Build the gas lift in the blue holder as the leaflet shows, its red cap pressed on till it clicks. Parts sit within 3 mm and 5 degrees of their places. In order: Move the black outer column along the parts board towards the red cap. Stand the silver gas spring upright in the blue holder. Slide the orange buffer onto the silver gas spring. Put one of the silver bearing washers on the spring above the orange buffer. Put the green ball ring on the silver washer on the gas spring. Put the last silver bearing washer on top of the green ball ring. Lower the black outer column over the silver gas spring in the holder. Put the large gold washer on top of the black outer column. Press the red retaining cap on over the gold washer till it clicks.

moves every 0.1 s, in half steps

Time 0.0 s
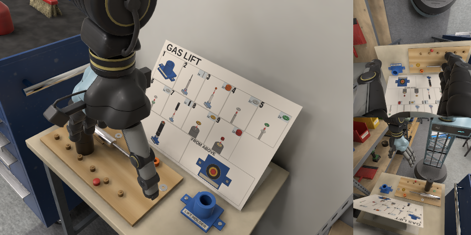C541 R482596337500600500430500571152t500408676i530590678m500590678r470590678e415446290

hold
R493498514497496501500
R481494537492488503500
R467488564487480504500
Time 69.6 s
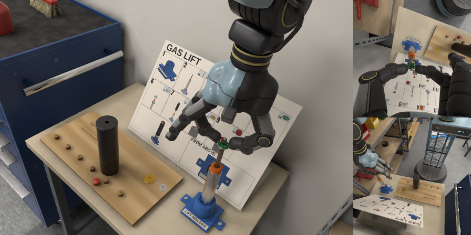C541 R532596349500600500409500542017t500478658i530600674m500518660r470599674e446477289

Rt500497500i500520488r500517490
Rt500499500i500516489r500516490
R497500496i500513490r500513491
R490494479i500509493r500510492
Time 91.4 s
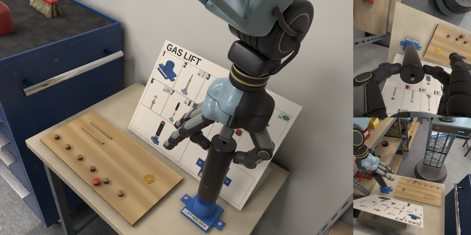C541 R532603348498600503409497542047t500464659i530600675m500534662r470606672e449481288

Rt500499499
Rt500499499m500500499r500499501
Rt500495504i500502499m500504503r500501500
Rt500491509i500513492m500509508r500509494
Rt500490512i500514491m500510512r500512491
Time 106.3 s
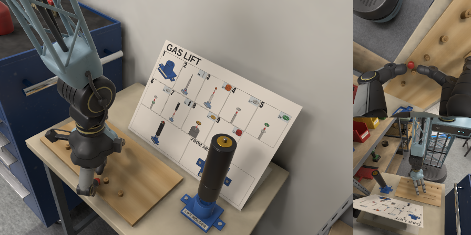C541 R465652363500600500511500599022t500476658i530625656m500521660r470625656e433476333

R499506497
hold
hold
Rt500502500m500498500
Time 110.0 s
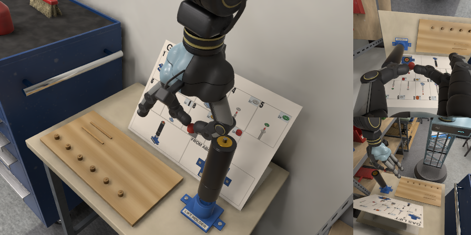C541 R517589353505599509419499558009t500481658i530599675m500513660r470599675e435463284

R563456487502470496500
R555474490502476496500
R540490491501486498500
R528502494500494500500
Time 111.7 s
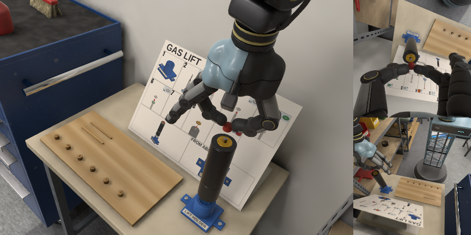C541 R531585349505599511409500542009t500481658i530599675m500513660r470599675e441470280

R500510496
R500510496
R500510496
R498512495
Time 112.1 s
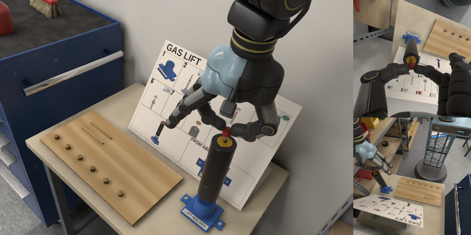C541 R531587348505599511409500542009t500481658i530599675m500513660r470599675e442471279

R498510495
R501508498
R501506503
R502506505
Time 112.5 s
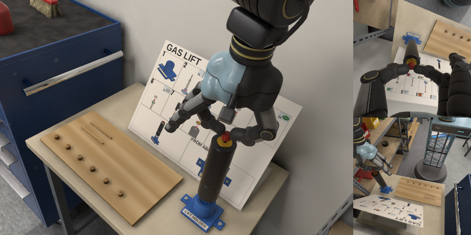C541 R531589347505599511409500542009t500481658i530599675m500513660r470599675e442471279

R501506503
R501504503
R501504503
R501504503497500501500
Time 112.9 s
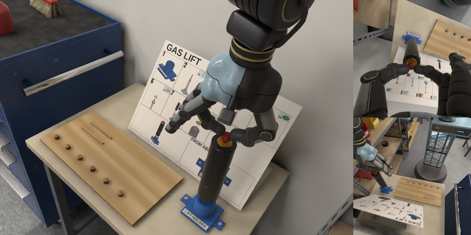C541 R532590348505599511409500542009t500481658i530599675m500513660r470599675e443472280

R499504502495500502500
R499502502489500504500
R502502501486500506500
R502502501487500507500
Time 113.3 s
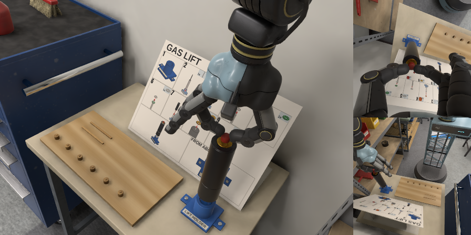C541 R532591348502600504409500542009t500481658i530599675m500513660r470599675e444474285

R501502503491500504500
R500500500495500502500
hold
hold
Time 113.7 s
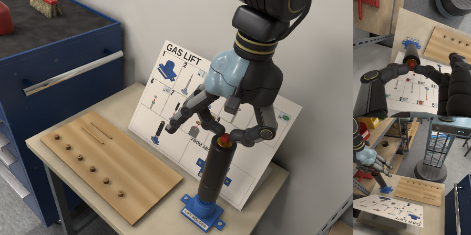C541 R532591348500600500409500542009t500481658i530599675m500513660r470599675e445475287

R498502499t500509495m500487492
R498504499m500486492
R500506500
R500508500
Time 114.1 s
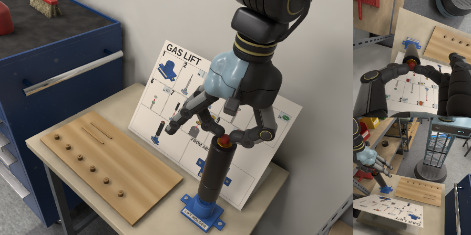C541 R532592348500600500409500542009t500481658i530599675m500513660r470599675e445476287

R500510500
R500512500
R500514500
R498514499
hold
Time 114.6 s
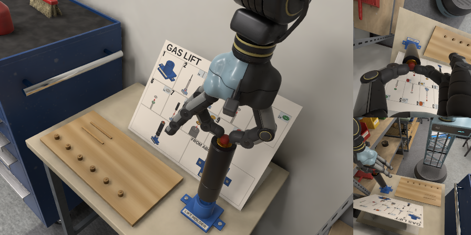C541 R532592348500600500409500542009t500481658i530599675m500514660r470599675e445476288

hold
R500508500
R500500500
R498496499
R498494499
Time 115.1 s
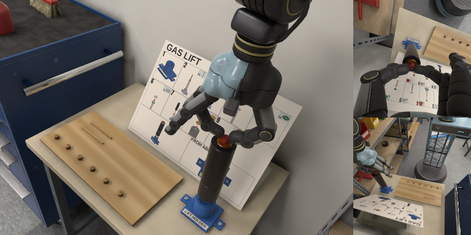C541 R532592348500600500409500542009t500481658i530599675m500513661r470599675e445476288

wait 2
R500498500t500507496m500489493
Rt500502499m500496498
Rt500499500m500501500
R500500500
Rt500498500m500502500
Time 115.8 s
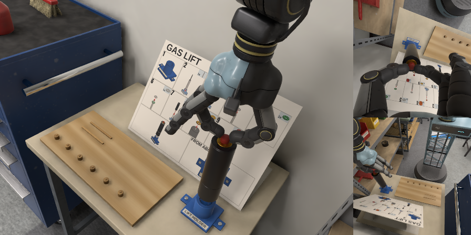C541 R532592348500600500409500542010t500481658i530599675m500514661r470599675e445475288

Ri500502499m500502500r500502499
Rt500496500i500513492m500506500r500513492
R498492499t500499499i500519488m500503499r500514491
R498476499t500496499i500518487m500505499r500514491
R496460494t500494500i500512491m500507500r500512491
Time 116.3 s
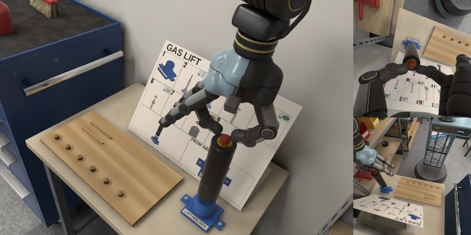C541 R532589348500600500409500542017t500478658i530615665m500518660r470612667e444474287

R486446484t500490500i500508493m500510500r500511491
R476442472t500490501i500506495m500510500r500506495
R466446460t500493500r500505496
R464458455r500505496
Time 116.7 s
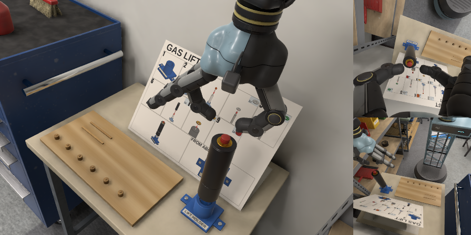C541 R527578343500600500409500542037t500469658i530624657m500529660r470621661e437466283

R470468462r500504496
R479478476
R489490490
Rr500501499
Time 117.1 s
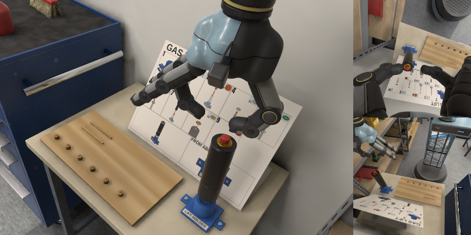C541 R522573337500600500409500542040t500467658i530625657m500530660r470624657e432460279

hold
hold
hold
hold
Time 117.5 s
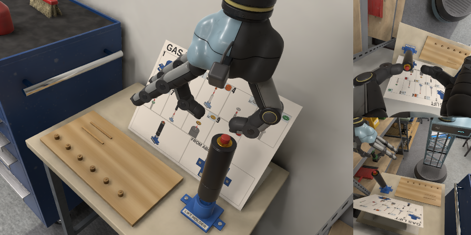C541 R522573337500600500409500542040t500467658i530625657m500530660r470625657e432460279

hold
hold
hold
hold
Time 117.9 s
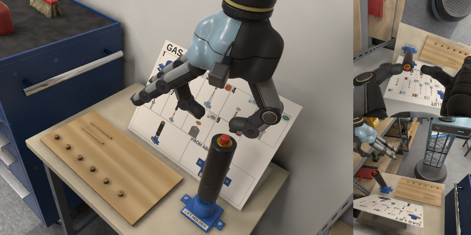C541 R522573337500600500409500542040t500467658i530625657m500530660r470625657e432460279

hold
hold
hold
hold
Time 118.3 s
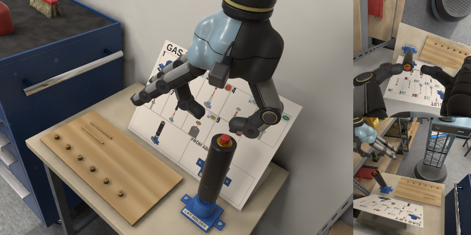C541 R522573337500600500409500542040t500467658i530625657m500530660r470625657e432460279

done
